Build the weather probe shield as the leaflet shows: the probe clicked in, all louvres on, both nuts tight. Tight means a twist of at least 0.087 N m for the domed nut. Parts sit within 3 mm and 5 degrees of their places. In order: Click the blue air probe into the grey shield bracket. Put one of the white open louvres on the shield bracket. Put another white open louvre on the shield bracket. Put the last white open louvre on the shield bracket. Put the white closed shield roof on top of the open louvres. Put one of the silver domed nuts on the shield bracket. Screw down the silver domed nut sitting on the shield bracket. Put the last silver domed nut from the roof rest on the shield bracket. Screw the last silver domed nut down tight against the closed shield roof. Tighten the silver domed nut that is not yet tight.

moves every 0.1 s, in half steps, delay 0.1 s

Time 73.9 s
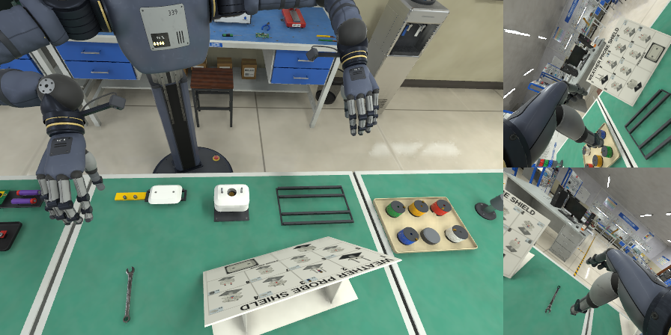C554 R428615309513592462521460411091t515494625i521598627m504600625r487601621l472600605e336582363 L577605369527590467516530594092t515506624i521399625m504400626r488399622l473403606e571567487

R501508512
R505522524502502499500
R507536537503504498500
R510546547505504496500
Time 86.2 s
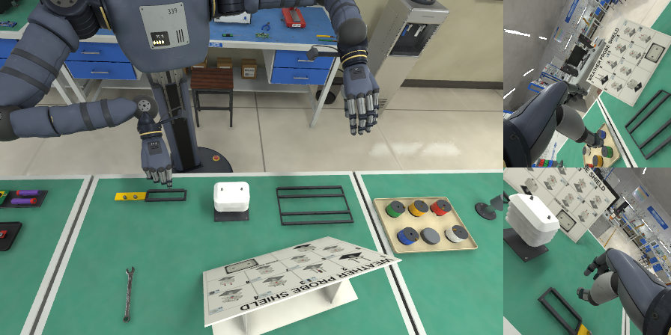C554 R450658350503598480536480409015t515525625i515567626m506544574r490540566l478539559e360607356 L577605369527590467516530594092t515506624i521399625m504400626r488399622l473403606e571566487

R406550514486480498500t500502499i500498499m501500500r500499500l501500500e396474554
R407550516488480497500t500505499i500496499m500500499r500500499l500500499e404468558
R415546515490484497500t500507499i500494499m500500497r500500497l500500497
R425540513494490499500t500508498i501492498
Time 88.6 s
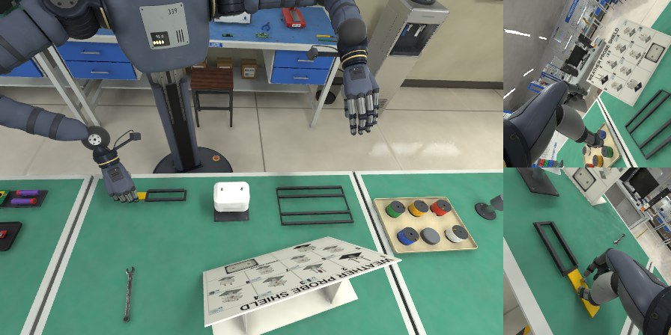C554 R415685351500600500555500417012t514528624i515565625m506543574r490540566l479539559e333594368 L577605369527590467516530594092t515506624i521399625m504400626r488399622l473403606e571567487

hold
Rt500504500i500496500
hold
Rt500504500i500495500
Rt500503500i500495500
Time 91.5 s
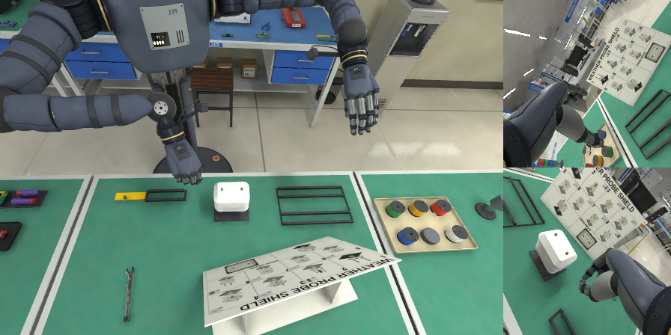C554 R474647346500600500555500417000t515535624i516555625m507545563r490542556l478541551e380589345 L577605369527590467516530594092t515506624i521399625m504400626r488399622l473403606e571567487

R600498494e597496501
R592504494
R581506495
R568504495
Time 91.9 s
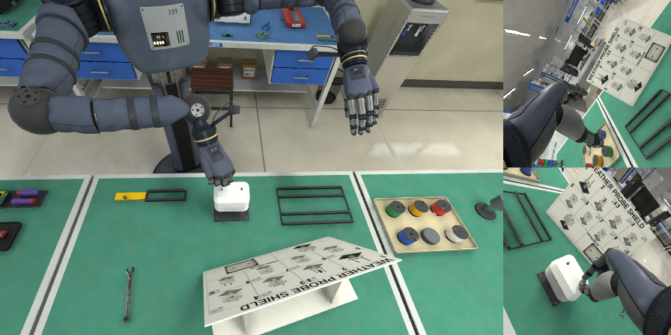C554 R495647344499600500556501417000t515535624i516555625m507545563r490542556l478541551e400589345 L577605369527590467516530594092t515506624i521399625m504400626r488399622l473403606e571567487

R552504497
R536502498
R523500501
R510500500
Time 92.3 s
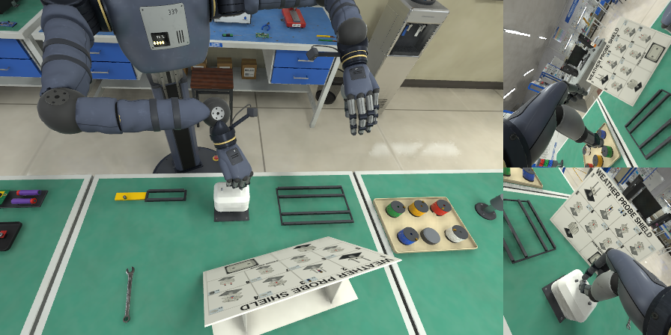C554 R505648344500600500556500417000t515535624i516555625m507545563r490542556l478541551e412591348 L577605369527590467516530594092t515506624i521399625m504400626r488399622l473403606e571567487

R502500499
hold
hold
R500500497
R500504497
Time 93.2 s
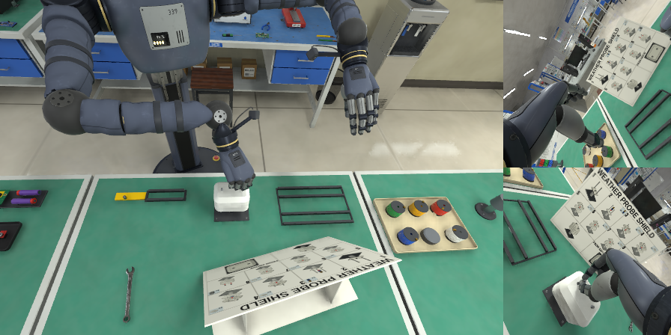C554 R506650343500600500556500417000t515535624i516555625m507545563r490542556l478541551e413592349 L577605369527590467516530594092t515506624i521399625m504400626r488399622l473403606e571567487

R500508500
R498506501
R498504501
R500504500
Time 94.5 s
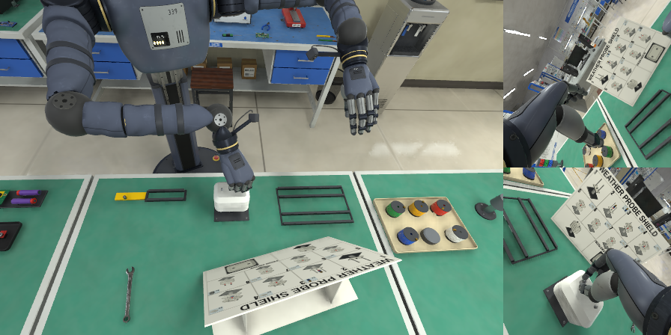C554 R506652344500600500556500417002t515534624i516557626m507545563r490542556l478541551e413593349 L577605369527590467516530594092t515506624i521399625m504400626r488399622l473403606e571567487

Rt500495500i499504500
Rt500498500
Ri499504500m500501503r500499502l501498502
Rm500500505r500499506l500498505
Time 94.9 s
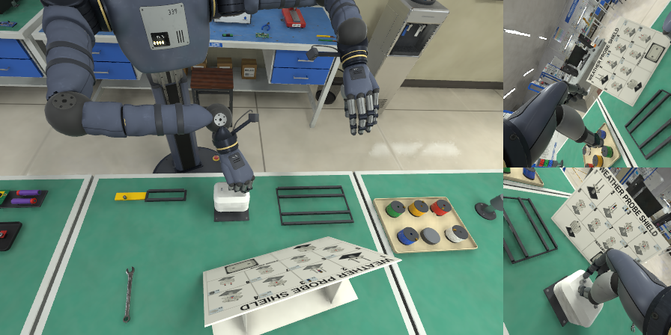C554 R506652344500600500556500417008t515530624i515561625m507545563r490542556l478541551e413594349 L577605369527590467516530594092t515506624i521399625m504400626r488399622l473403606e571567487

Ri500502500m500497506l500499504
Rm500499506l500500503
R498500501m499501504r500500502
Rt500504500i500495500m499501505r500500504l501499504
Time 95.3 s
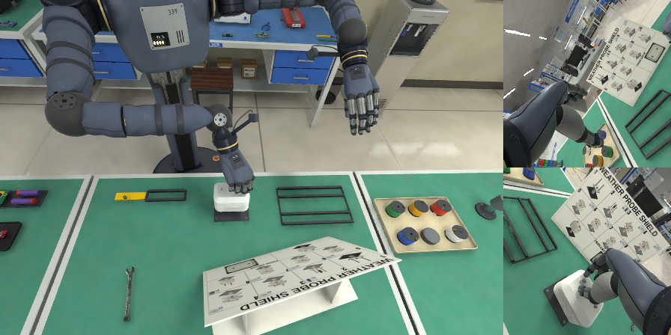C554 R506652344500600500556500417008t515530624i515563626m507543571r490541562l478540556e413594349 L577605369527590467516530594092t515506624i521399625m504400626r488399622l473403606e571567487

R498500501
Rt500504500i500494500m500499502
Rt500504500i501494500
hold
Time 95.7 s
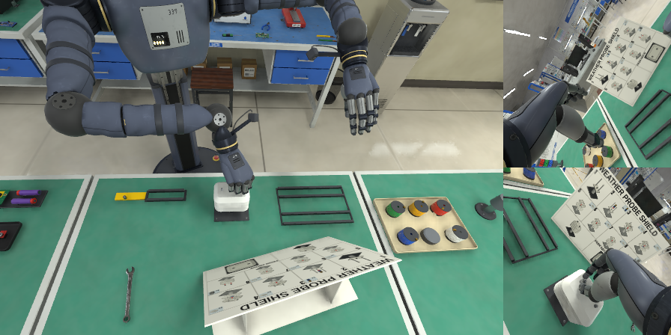C554 R506652344500600500556500417002t515535624i516558626m506544574r490541566l479539559e413594349 L577605369527590467516530594092t515506624i521399625m504400626r488399622l473403606e571567487

Rt500499500i500497499
Rt501504499i501493498m500500499r500500499
Rt501508497i502489496m500500497r500500497l500501498
Rl501500497
Rt501509498m500500497r500500497l501500497
Rm500500497r500500497l501500497
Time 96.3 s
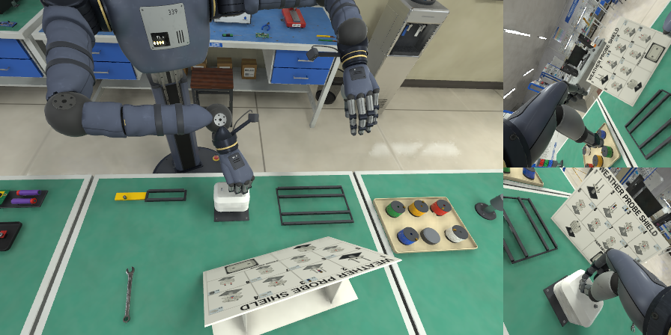C554 R506652344500600500555500417000t515536624i516556626m506543572r490541564l479539557e413594349 L577605369527590467516530594092t515506624i521399625m504400626r488399622l473403606e571567487

Rm500500497r500500497
Rm500500497r500500497l500500498
Ri501492498m500500501r500500501l500500501
Rt500499499i500501499m500500503r500500503l500500502
Rt500495500i501504500m500500504r500500504l500500503
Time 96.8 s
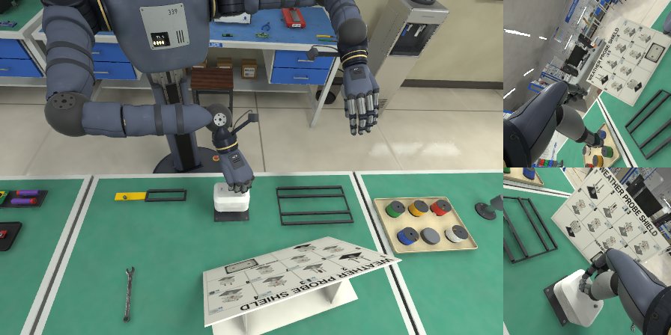C554 R506652344500600500556500417000t515536624i516557626m506544568r490540560l479539554e413594349 L577605369527590467516530594092t515506624i521399625m504400626r488399622l473403606e571567487

Rt497496500i503503500m500500504r500500503l501500503
Rt493499500i506501500r500500503
Rt490503500i508497500m500501502l501500502
Rt492505500i508495500m500501502r500500502
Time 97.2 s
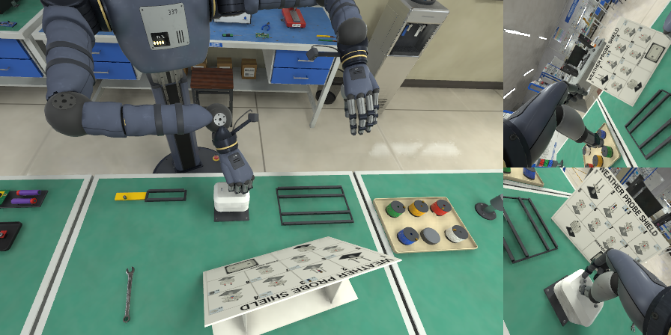C554 R506652344500600500556500417004t514533624i518560626m506543573r491540564l479539558e413594349 L577605369527590467516530594092t515506624i521399625m504400626r488399622l473403606e571567487

Rt497506500i503494500l500500501
Rt503508500i498492499l500500501
Rt508509499i495490497m500500501r500500501
Rt510506500i496493498l500500501
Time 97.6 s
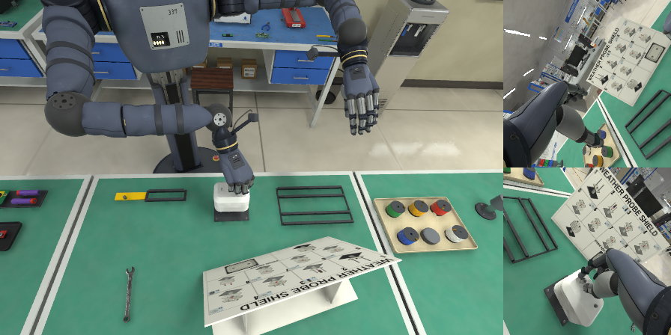C554 R506652344500600500556500417000t506539624i526554626m506544575r491540567l480539560e413594349 L577605369527590467516530594092t515506624i521399625m504400626r488399622l473403606e571567487

Rt508504499m500500501
Rt508505499i497494498
Ri497493497r500500501
Rt508506497i497492496
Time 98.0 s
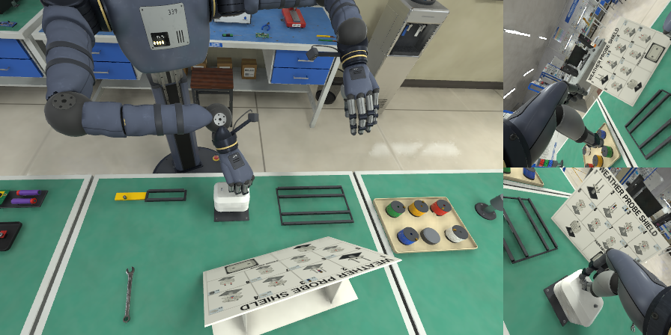C554 R506652344500600500556500417000t509539625i523554627m506544576r491540567l479539561e413594349 L577605369527590467516530594092t515506624i521399625m504400626r488399622l473403606e571567487

Rt508507497i497492496m500500501
Rt508508497i496491497
Ri497491497
Rt507510497
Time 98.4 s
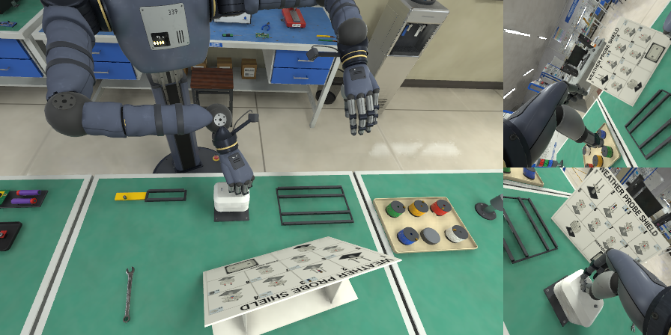C554 R506653344500600500556500417000t512537625i519556626m506544577r491540568l479539561e413594349 L577605369527590467516530594092t515506624i521399625m504400626r488399622l473403606e571567487

Rt503500500i499500500
Rt502497500i500502500l500500501
Rt502495499i500504499
Rt499496499
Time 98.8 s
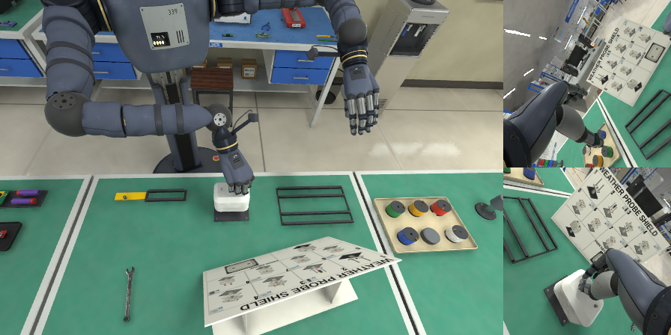C554 R506652344500600500556500417001t516535625i516558627m506544577r491540568l479539561e413594349 L577605369527590467516530594092t515506624i521399625m504400626r488399622l473403606e571567487

Rt494498500i504502500
Rt490502500i509499500
Rt489505500i510495500
Rt493507500i506494500
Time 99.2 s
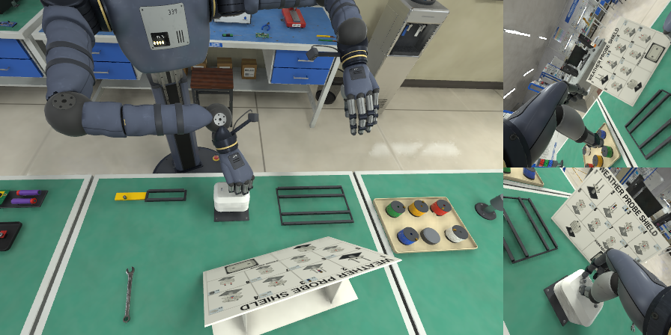C554 R506652344500600500556500417006t511532624i520561626m506544577r491540568l479539562e413594349 L577605369527590467516530594092t515506624i521399625m504400626r488399622l473403606e571567487

Rt500508500i500493499
Rt506509499i496491498
Rt509509498i495490497
Rt508504499i496494498
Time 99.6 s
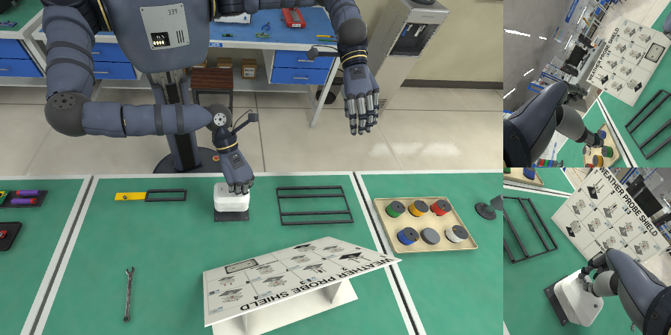C554 R506652344500600500556500417000t507541624i525553626m506544577r491540568l479539562e413594349 L577605369527590467516530594092t515506624i521399625m504400626r488399622l473403606e571567487

Rt508504499
Rt508505499
Rt508506498i497493497
Rt508507498
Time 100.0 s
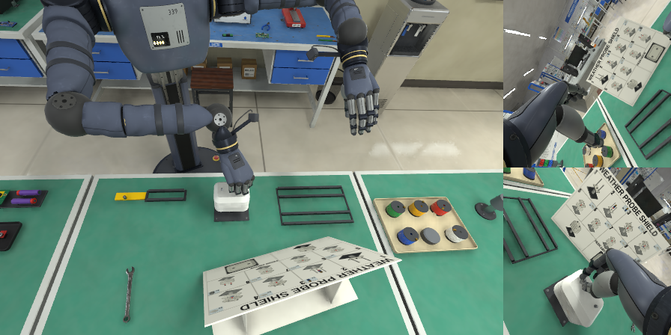C554 R506652344500600500556500417000t509539624i522554626m506544577r491540568l479539562e413594349 L577605369527590467516530594092t515506624i521399625m504400626r488399622l473403606e571567487

Rt509508497i497492496
Ri498491497
hold
Rt506510497
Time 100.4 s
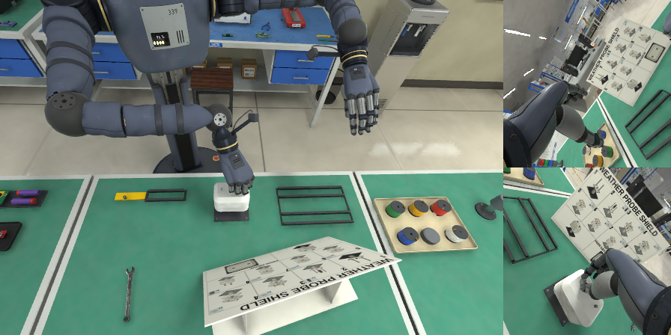C554 R506652344500600500556500417000t513537625i518557626m506544577r491540568l479539562e413594349 L577605369527590467516530594092t515506624i521399625m504400626r488399622l473403606e571567487

Rt503498500i499501500
Rt502495500i498504500
hold
Rt496497499i502502499
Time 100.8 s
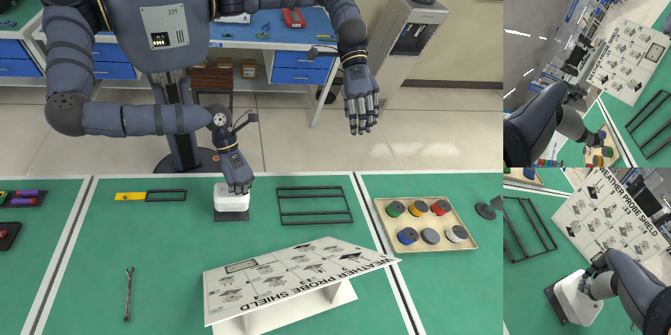C554 R506652344500600500556500417002t517535625i516559627m506544577r491540568l479539562e413594349 L577605369527590467516530594092t515506624i521399625m504400626r488399622l473403606e571567487

Rt491500500i507500500
Rt488504500i510497500
Rt491506500i509495500
Rt497507500i503493499
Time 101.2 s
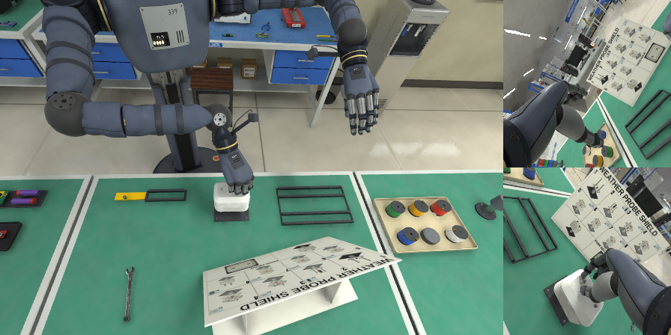C554 R506652344500600500556500417004t508533625i522560626m506544577r491540568l479539562e413594349 L577605369527590467516530594092t515506624i521399625m504400626r488399622l473403606e571567487

Rt505508499i498491498
Rt508510498i495490497
Rt509505499i496493498
hold
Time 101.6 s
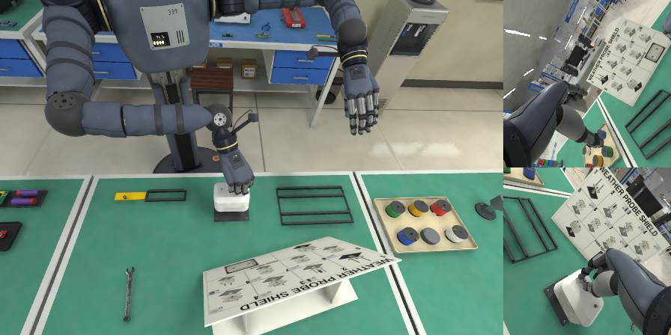C554 R506652344500600500556500417000t507541624i525553626m506544577r491540568l479539562e413594349 L577605369527590467516530594092t515506624i521399625m504400626r488399622l473403606e571567487

Rt508505499i497494498
Ri497493497
Rt508506498i496493497
Rt508507497
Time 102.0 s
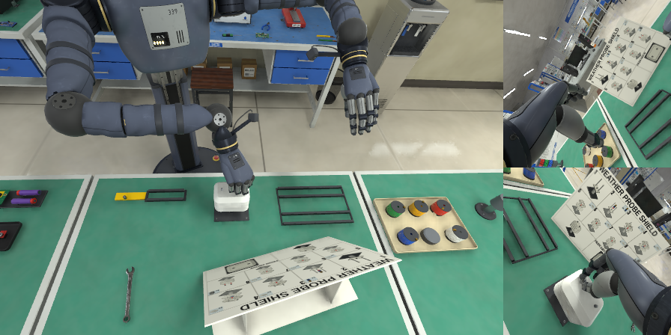C554 R506652344500600500556500417000t509539625i522554626m506544577r491540568l479539562e413594349 L577605369527590467516530594092t515506624i521399625m504400626r488399622l473403606e571567487

Rt509508497i497491497
hold
Rt507510497
Rt503500500i498500500
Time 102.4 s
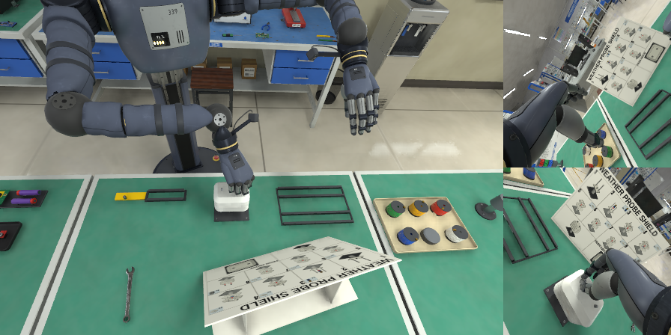C554 R506652344500600500556500417000t514537625i517556627m506544577r491540568l479539562e413594349 L577605369527590467516530594092t515506624i521399625m504400626r488399622l473403606e571567487

Rt502497500i498503500
Rt502495500i499504499
Rt499496500i501503499
Rt493498500i505501500
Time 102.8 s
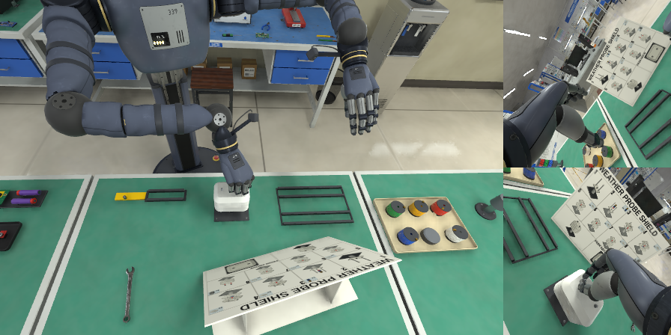C554 R506652344500600500556500417002t517535625i515559627m506544577r491540568l479539562e413594349 L577605369527590467516530594092t515506624i521399625m504400626r488399622l473403606e571567487

Rt489503500i509498500
R500500500t489506500i510495500
Rt495507499i506494499
Rt502508499i500492499
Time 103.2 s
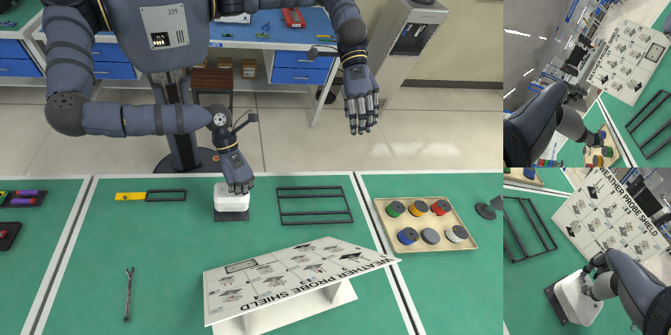C554 R506652344500600500556500417002t507534625i525558626m506544577r491540568l479539562e413594349 L577605369527590467516530594092t515506624i521399625m504400626r488399622l473403606e571567487

Rt507509499i495490498
Rt508509498i495490497
Rt508505500i496494498
Rt508504499
